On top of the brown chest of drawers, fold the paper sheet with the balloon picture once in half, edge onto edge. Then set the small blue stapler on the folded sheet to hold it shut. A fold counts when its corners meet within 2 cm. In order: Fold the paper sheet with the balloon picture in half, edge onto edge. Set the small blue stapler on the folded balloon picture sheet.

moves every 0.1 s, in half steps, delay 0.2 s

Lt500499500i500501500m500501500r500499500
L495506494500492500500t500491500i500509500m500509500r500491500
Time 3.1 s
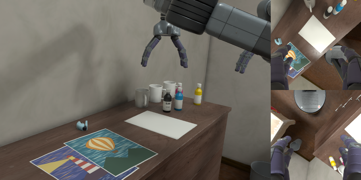C515 R640546536500600500401500490151t522413676i522587676m478587676r478413676e745497516 L531541521500600500599500510151t522588676i522412676m478412676r478588676e534490416

L488516484500482500500t500488500i500512500m500512500r500488500
L479526475500474500500t500489500i500511500m500511500r500489500
L474532470500466500500t500493500i500511500m500511500r500489500
L473534469500462500500t500495500i500511500m500511500r500489500
L475534468500464500500t500495500i500511500m500511500r500489500
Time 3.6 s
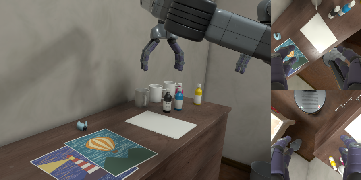C515 R640546536500600500401500490151t522413676i522587676m478587676r478413676e745497516 L527546517500600500596500529127t522573676i522427676m478427676r478573676e532496412

L474534466498464501500t500494500i500511500m500511500r500489500
L474534466498462501500t500493500i500511500m500511500r500489500
L473534469500462500500t500492500i500511500m500511500r500489500
L471534470500464500500t500491500i500512500m500512500r500488500
L471536468500464500500t500491500i500512500m500512500r500488500
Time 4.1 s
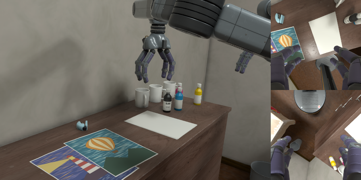C515 R640546536500600500401500490151t522413676i522587676m478587676r478413676e745497516 L520555509500600500581500558102t522564676i522443676m478443676r478557676e534492404

L472534467500464500500t500491500i500512500m500512500r500488500
L474534466500464500500t500491500i500505500m500505500r500495500
L475534468500464500500t500490500i500504500m500504500r500496500
L473534469500462500500t500489500
L471534470500462500500t500497500i500509499m500509499r500491499
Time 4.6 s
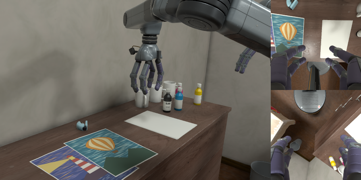C515 R640546536500600500401500490151t522413676i522587676m478587676r478413676e745497516 L512564500500600500557500583072t522550676i522458676m478458676r478542676e537487398

L473534469500464500500t500488497i500522495m500522495r500478495
L472534467498464501500t500495499i500505499m500505499r500495499
L472534467498464501500t500499500i500492501m500492501r500508501
L473534469500464500500
L473534469501462502500
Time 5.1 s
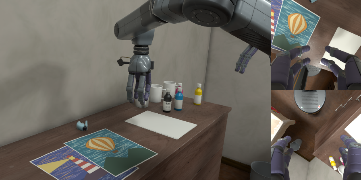C515 R640546536500600500401500490151t522413676i522587676m478587676r478413676e745497516 L504574491500600500524500597047t522537675i522471674m478471674r478529674e540484395

L473534469501462502500
L475534468500464500500
L475534468500464500500
L472536467500464500500
L471536468500464500500
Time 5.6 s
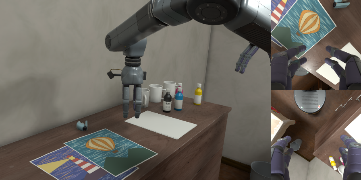C515 R640546536500600500401500490151t522413676i522587676m478587676r478413676e745497516 L497584483500600500489500599060t522539676i522461676m478461676r478539676e541482393

L472534467500462500500
L473534469500462500500
L473534469500464500500
L473534469498464501500
L473534469499464503500
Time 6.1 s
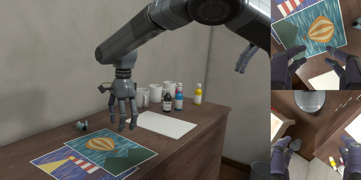C515 R640546536500600500401500490151t522413676i522587676m478587676r478413676e745497516 L489594474501600500455500589060t522539676i522461676m478461676r478540676e541482393

L476532470501466502500
L481526476500472500500
L484520481500478500500
L489512487500486500500
L497506495
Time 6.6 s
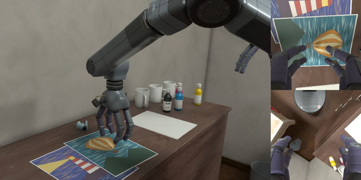C515 R640546536500600500401500490151t522413676i522587676m478587676r478413676e745497516 L483602466500600500430500571060t522539676i522461676m478461676r478540676e540483394

L500500500
hold
hold
hold
L499514498
L498528496
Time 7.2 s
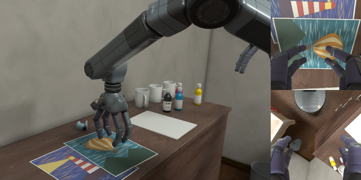C515 R640546536500600500401500490151t522413676i522587676m478587676r478413676e745497516 L482603465500600500427500568060t522539676i522461676m478461676r478540676e540484394

L498532496
L497526499501498502500
L500520500
L502512499
L502508499
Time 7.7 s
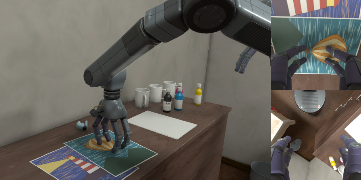C515 R640546536500600500401500490151t522413676i522587676m478587676r478413676e745497516 L481610465500600500426500568060t522539676i522460675m478460676r478539676e538487396

hold
hold
L500508500t500496501i500503501m500503501r500496501
L499508503i500504501m500504501
L497508504t500495500m500505500r500495500
L497508504t500494500i500505500m500505500r500495500
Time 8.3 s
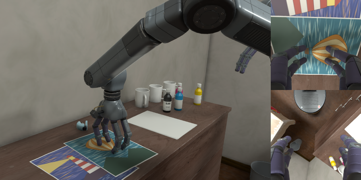C515 R640546536500600500401500490151t522413676i522587676m478587676r478413676e745497516 L481610465500600500426500568059t522539676i522461675m478461676r478539676e538487396

L497508504t500494500i500505500m500505500r500494500
L497508504t500494500i500505500m500505500r500495500
L496506502t500494500i500505500m500505500r500495500
L496506502t500494500i500505500m500505500r500495500
L497506504t500494500i500505500m500505500r500495500
